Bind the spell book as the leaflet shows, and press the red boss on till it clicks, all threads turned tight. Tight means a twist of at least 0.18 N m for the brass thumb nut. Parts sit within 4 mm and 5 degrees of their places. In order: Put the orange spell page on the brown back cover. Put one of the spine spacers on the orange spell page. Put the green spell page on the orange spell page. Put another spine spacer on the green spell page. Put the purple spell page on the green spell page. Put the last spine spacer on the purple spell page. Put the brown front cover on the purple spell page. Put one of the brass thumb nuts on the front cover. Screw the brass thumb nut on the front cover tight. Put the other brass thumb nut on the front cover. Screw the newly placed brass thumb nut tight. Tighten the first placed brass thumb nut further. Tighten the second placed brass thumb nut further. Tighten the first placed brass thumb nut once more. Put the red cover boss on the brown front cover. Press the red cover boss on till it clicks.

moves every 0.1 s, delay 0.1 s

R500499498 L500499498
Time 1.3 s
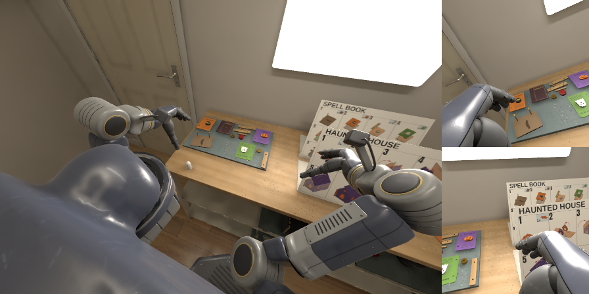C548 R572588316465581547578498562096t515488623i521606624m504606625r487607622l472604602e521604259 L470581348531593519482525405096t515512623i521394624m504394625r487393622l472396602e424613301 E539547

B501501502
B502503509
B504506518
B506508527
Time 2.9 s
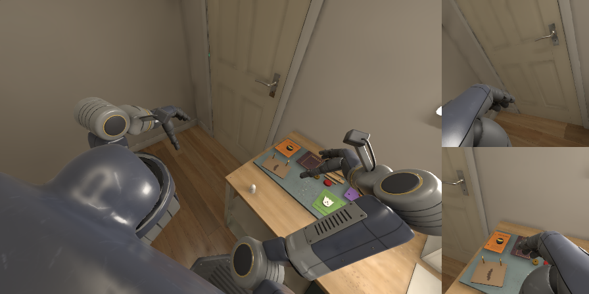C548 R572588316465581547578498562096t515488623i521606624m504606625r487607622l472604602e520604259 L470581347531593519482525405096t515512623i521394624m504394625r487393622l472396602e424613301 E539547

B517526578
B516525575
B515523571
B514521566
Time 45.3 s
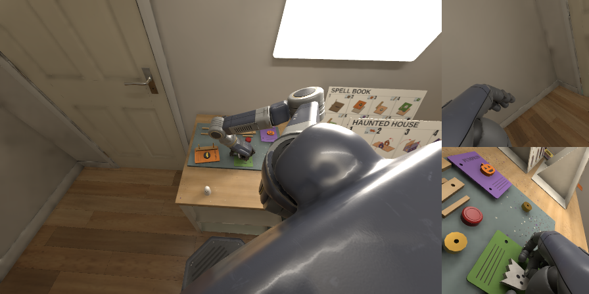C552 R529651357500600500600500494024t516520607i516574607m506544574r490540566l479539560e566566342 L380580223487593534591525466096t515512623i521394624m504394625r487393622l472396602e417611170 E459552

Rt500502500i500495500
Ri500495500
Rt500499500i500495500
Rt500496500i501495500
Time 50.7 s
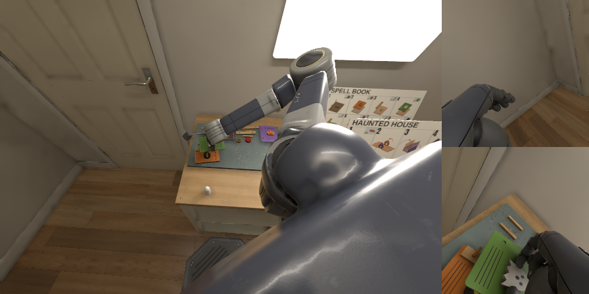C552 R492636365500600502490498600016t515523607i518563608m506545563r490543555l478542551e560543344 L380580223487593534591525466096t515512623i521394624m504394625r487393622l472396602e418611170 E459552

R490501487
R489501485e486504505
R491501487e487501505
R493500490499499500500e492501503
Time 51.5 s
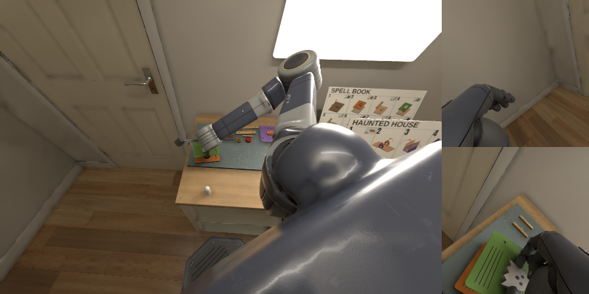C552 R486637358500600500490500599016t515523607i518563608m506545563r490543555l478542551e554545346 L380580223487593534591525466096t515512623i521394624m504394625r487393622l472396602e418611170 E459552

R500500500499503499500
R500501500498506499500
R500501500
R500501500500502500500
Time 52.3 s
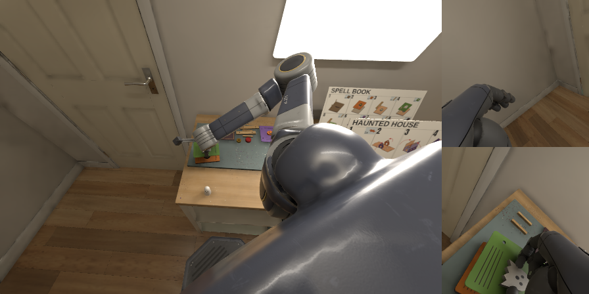C552 R486638358501600499496501600016t515523607i518563608m506545563r490543555l478542551e553547347 L380580223487593534591525466096t515512623i521394624m504394625r487393622l472396602e418611170 E459552

R501501499
hold
R501500500500499500500
R501500500500498500500t501503498
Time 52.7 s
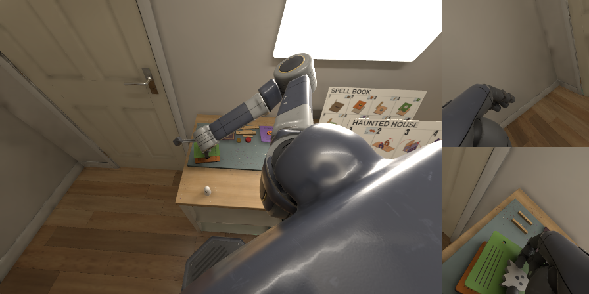C552 R486639358501600499495501600016t515523607i518563608m506545563r490543555l478542551e553547347 L380580223487593534591525466096t515512623i521394624m504394625r487393622l472396602e418611170 E459552

R501500500500500500500
R500500499500503500500
R500501499500502500500
R500501499500499500500
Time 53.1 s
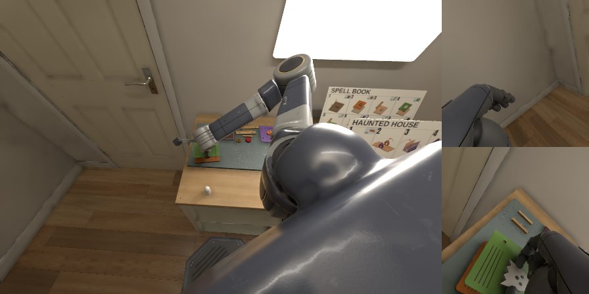C552 R486639358502600499497501600016t516523607i518563608m506545563r490543555l478542551e552548347 L380580223487593534591525466096t515512623i521394624m504394625r487393622l472396602e418611170 E459552

R501501500
hold
R501500499
hold
hold
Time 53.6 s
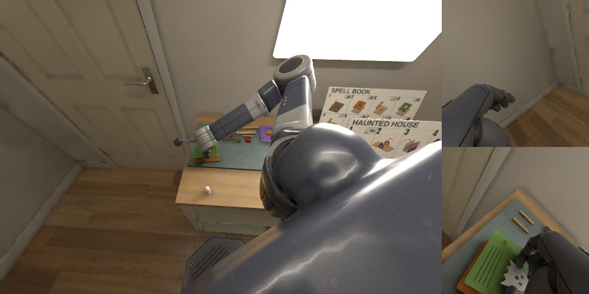C552 R486640358502600499496502600016t517523607i518563608m506545563r490543555l478542551e553548347 L380580223487593534591525466096t515512623i521394624m504394625r487393622l472396602e418611170 E459552

R501504499
R501508499
R500509500e495506501
R500509500e496503502
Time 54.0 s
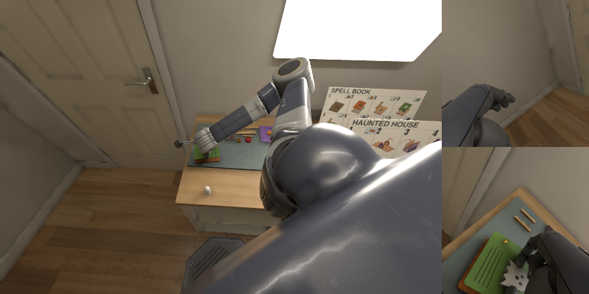C552 R486642358502600499496502600016t517523607i518563608m506545563r490543555l478542551e552550348 L380579223487593534591525466096t515512623i521394624m504394625r487393622l472396602e417611170 E459552

R501509500
R501509499
R501508499
R501504500i501492497
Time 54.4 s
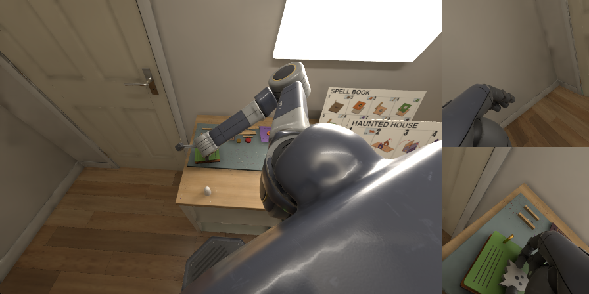C552 R486647358502600499496501600016t517523607i518563608m506545563r490543555l478542551e551553348 L380580223487593534591525466096t515512623i521394624m504394625r487393622l472396602e418612170 E459552

hold
R500500499
hold
hold
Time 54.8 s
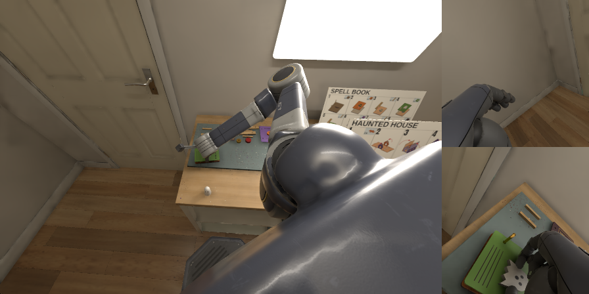C552 R486648358502600499496501600016t517523607i518563608m506545563r490543555l478542551e551554348 L380580223487593534591525466096t515512623i521394624m504394625r487393622l472396602e418612170 E459552

Ri501494497
Rt500501499i501498499
Rt500499500i500501500
Rt500497500i500502500
Rt499496500i499503500
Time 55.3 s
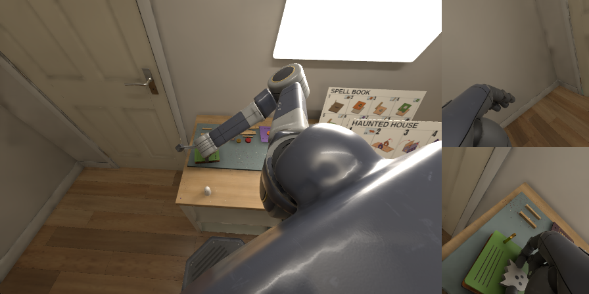C552 R486648358502600499496502600017t517523607i518565609m506545563r490543555l478542551e551554348 L380580223487593534591525466096t515512623i521394624m504394625r487393622l472396602e418612170 E459552

Rt499495500i499504499
Rt499493501i498511499m500499505r500498504l501498504
Rt500497499i499510499m500499506l500499503
Rt500500499i499507500m500500506r500498507l501498506
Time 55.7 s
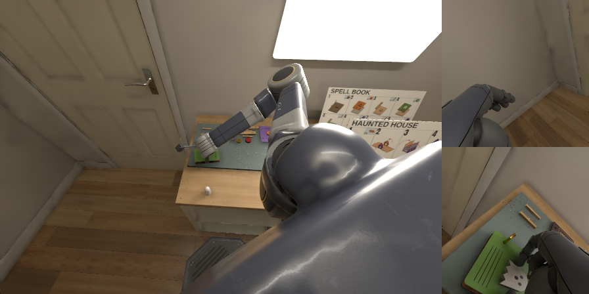C552 R486648358502600499496502600027t516516608i517572608m506544565r490542557l478541552e551554348 L380580223487593534591525466096t515512623i521394624m504394625r487393622l472396602e418612170 E459552

Rm500500506
Rm500500505r500500502l500500503
Rm500499504r500500502l500500502
Rm500500503r500500502l500500502
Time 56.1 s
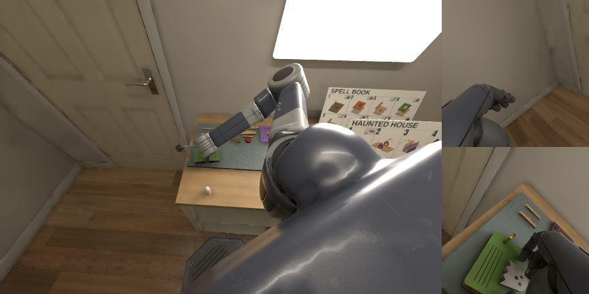C552 R486648358502600499496502600028t516517607i516577608m506544572r490541562l478540557e551554348 L380580223487593534591525466096t515512623i521394624m504394625r487393622l472396602e418612170 E459552

hold
Rm500500501r500500502
R501499499
R501496499r500499501
R501491500
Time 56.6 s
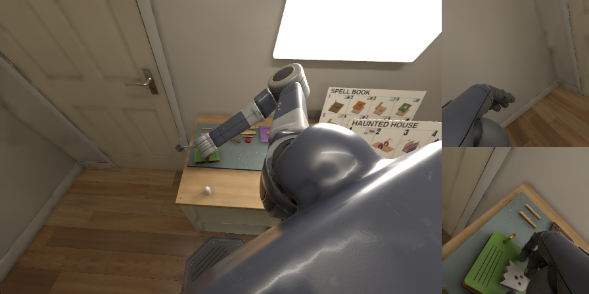C552 R486647358501600499496501600028t516517607i516577608m506544574r490541565l478539559e551554348 L380580223487593534591525466096t515512623i521394624m504394625r487393622l472396602e418612170 E459552

R501482500
R501475499e503481497
R501472499e503477496
R501473499
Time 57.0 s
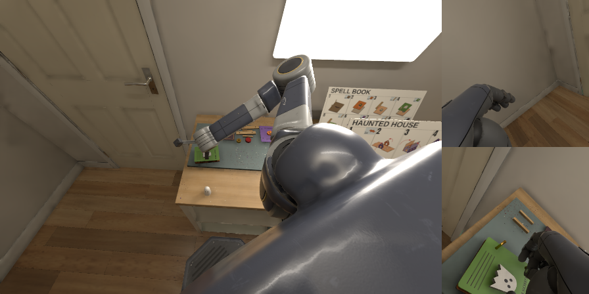C552 R486637358501600499496501600028t516517607i516577608m506544574r490540566l478539559e553545347 L380580223487593534591525466096t515512623i521394624m504394625r487393622l472396602e417611170 E459552

R501483500
hold
R500500500
hold
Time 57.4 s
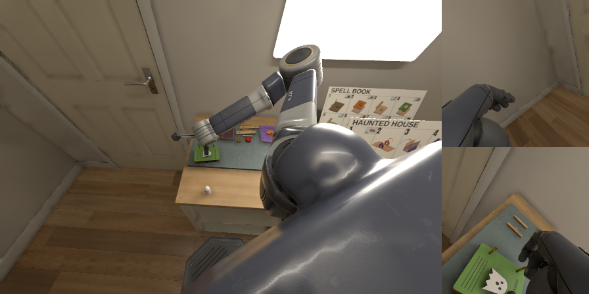C552 R486632358502600499496502600028t516517607i516577608m506544574r490540566l478539559e554542346 L380580223487593534591525466096t515512623i521394624m504394625r487393622l472396602e417611170 E459552

hold
hold
Re503509500
Re513525500
Re519541498
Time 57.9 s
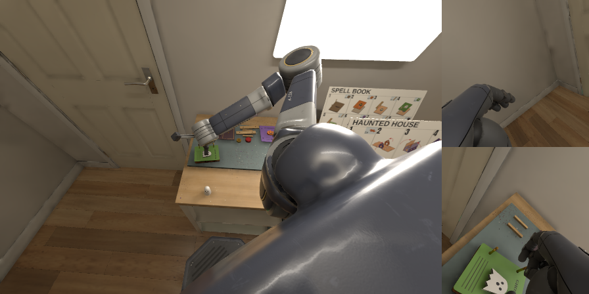C552 R486632358502600499496501600028t516517607i516577608m506544574r490540566l478539559e557547346 L380580223487593534591525466096t515512623i521394624m504394625r487393622l472396602e417611170 E459552

Re519547495
Re516545493
Re512546490
Re509546488
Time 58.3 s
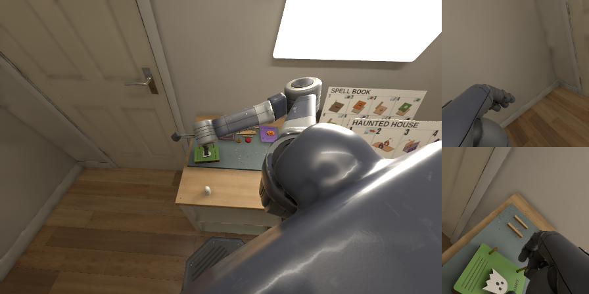C552 R486633358501600498496502600028t516517607i516577608m506544574r490540566l478539559e564568343 L380580223487593534591525466096t515512623i521394624m504394625r487393622l472396602e418611170 E459552

Re506544486
Re503545483
Re500544481
Re497542480
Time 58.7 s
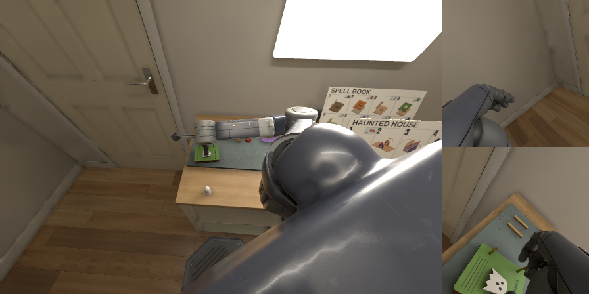C552 R486633358501600498496502600028t516517607i516577608m506544574r490540566l478539559e565587335 L380580223487593534591525466096t515512623i521394624m504394625r487393622l472396602e418611170 E459552

Re494541478
Re492539476
Re489536475
Re486534475
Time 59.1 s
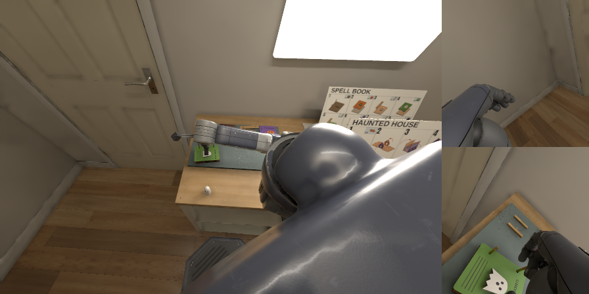C552 R486633358501600498496502600028t516517607i516577608m506544574r490540566l478539559e562604325 L380580223487593534591525466096t515512623i521394624m504394625r487393622l472396602e418611170 E459552

Re484532474
Re482529473
Re481526473
Re480523474
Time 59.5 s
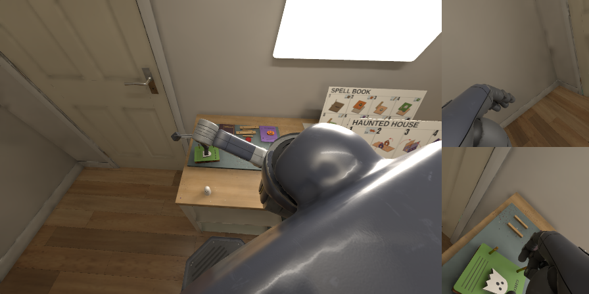C552 R486633358501600498496502600028t516517607i516577608m506544574r490540566l478539559e554617314 L380580223487593534591525466096t515512623i521394624m504394625r487393622l472396602e418611170 E459552

Re479520475
Re479518476
Re479515477
Re480512478
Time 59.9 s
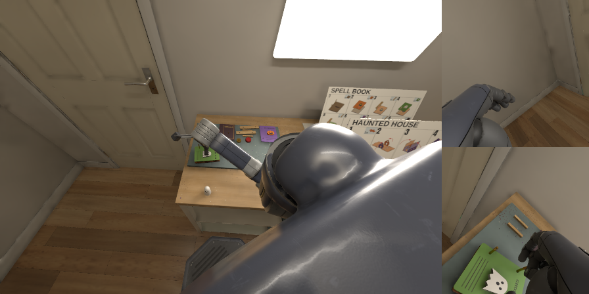C552 R486633358502600498496502600028t516517607i516577608m506544574r490540566l478539559e545625303 L380580223487593534591525466096t515512623i521394624m504394625r487393622l472396602e417611170 E459552

Re482509481
R505499502503500500500t501505500i501495500e487508478
R515496508510500501500e496509467
R525494515517500503500t501505500i501495500e499511449
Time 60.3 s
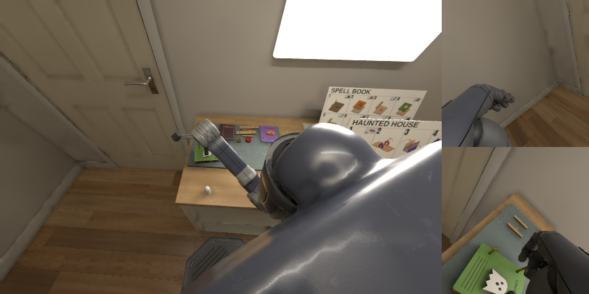C552 R488633359502600502495498600025t516519607i516574608m506544574r490540566l478539559e539629292 L380580223487593534591525466096t515512623i521394624m504394625r487393622l472396602e418611170 E459552

R535494521523500504500i500495500
R542495526526500504500i500495500
R546497529523500503500t500501500
R548500531519501503500t500500499i501497499m500500499
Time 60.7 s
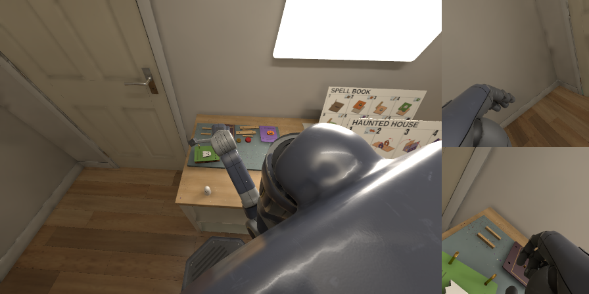C552 R503630370497594534496466594018t517523607i517568608m506544574r490540566l478539559e531631264 L380580223487593534591525466096t515512623i521394624m504394625r487393622l472396602e418611170 E459552

R549503533513501502500t500499500i500499500m499500500
R549504534t500500499i500499500m499500500
R548504535499500501500t500503499i500497499m500500499r500500499
R547506535493500500500t501504500i500501500m501500500r500500501
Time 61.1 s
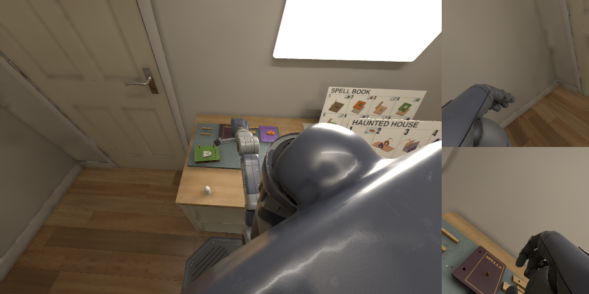C552 R525631385496588547497453588017t517523606i517567608m506543574r490540566l478539559e532631270 L380580223487593534591525466096t515512623i521394624m504394625r487393622l472396602e418611170 E459552

R547508536487501499500t500501500i500499499r499500500
R546511536482501498500t500500501i500502501m500500501r500500501
R544516535476500497500t500501500e540481566
R540519532475500497500
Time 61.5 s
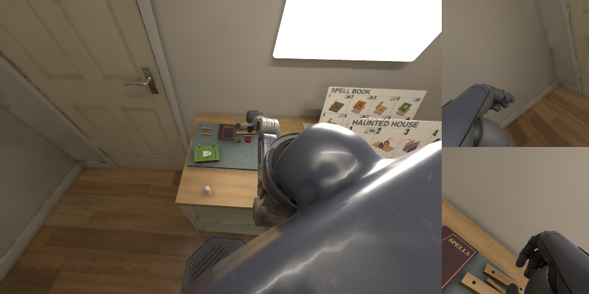C552 R545636399497596526497474596014t517525606i517567608m506543574r490540566l478539559e547627296 L380580223487593534591525466096t515512623i521394624m504394625r487393622l472396602e418611170 E459552

R530518523481501498500
R518515514488501498500
R508508505
R502502500499500499500
